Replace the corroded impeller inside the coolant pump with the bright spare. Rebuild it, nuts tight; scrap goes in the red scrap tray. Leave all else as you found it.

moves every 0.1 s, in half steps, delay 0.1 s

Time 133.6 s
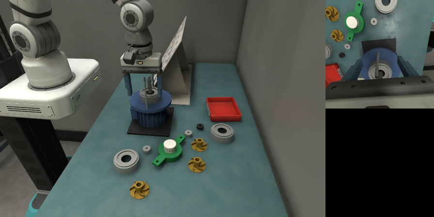C535 R483587398500600499401500514085e431453416

R513536545
R508540518503500500500
R503534506
R501520501
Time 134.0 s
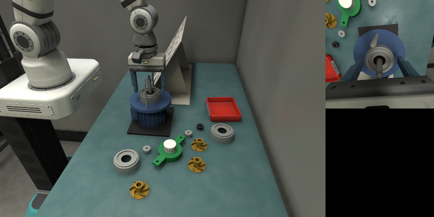C535 R485594406500600500401500514085e438456417

R500508500
hold
R500500500500500500460
R500500500500500500460
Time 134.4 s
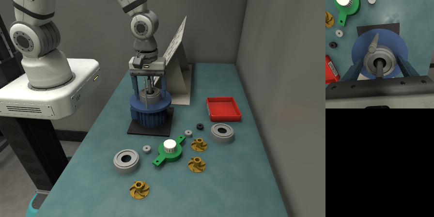C535 R485595406500600500401500514085e439457416

R500500500500500500460
R500498500500500500460
R500498500500500500490
R500498500500500500490
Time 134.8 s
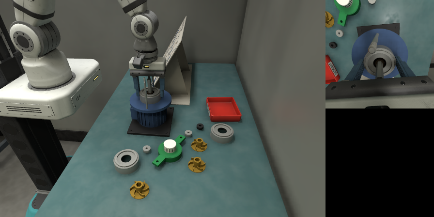C535 R485595406500600500401500514073e439457416

R500500500500500500490
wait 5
R500466500
R499432501
R497402500
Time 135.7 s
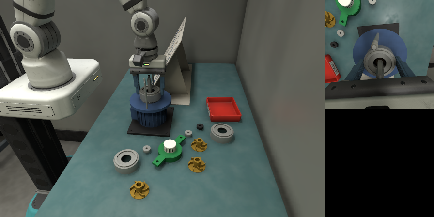C535 R486589406500600500401500514073e433454418

R497392500
R500386497
R501390493
R507412474
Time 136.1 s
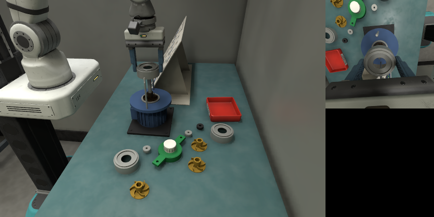C535 R485567406500600500401500514073e415448421

R515444451
R523482424
R528512404
R529536397
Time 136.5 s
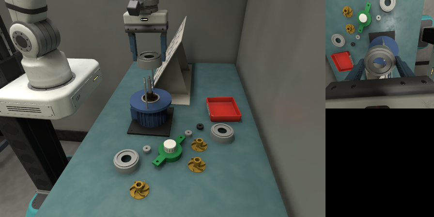C535 R489561392500600501401500514073e417449418

R528548398
R527556403
R527562405
R528568407
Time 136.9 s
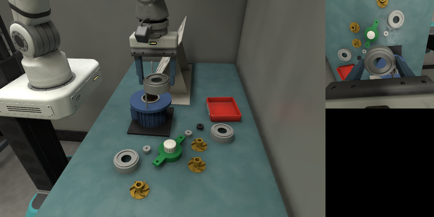C535 R494572372500600501401500514073e431455406

R526570410
R524574411
R523576415
R523582421
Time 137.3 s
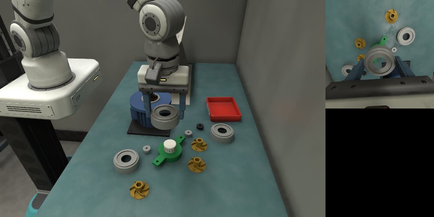C535 R499586354500600501401500514073e443465393

R522586425
R520592431
R517596440
R514600458
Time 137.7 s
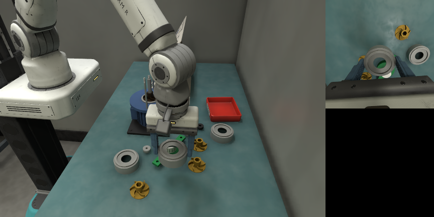C535 R503604340500600501401500514073e453479380

R510596474
R505574488
R501548496
R499522501
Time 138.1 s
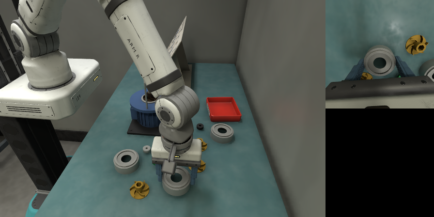C535 R504620336500600500401500514073e458489374

R499508501
hold
hold
R499506501500500500512
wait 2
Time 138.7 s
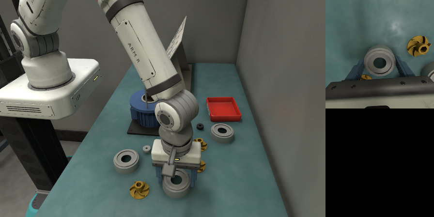C535 R504621336500600500401500514078e459490373

hold
hold
hold
R501482501
R500452503
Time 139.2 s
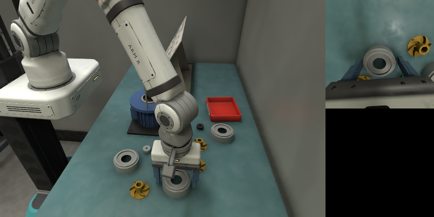C535 R504621336500600500401500514085e459489374

R496422513
R490408532
R485406552500500500460
R482410565500500500460
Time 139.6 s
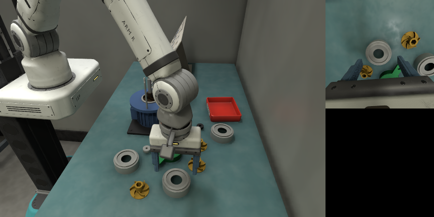C535 R503605340500600500401500514085e452477382

R478416575500500500460
R477420579501500501460
R475424583501500501460
R476426586501500501467
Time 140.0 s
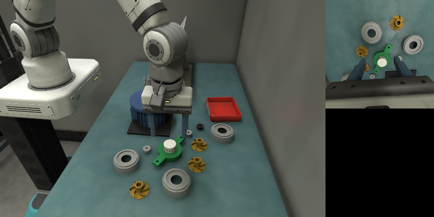C535 R499588355500600500401500514059e442463395

R474430588
R474434590
R475438593
R473442595
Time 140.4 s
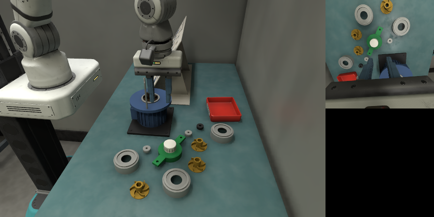C535 R494574374500600500401500514031e429454408

R472452599
R471464603
R473488600
R476518589
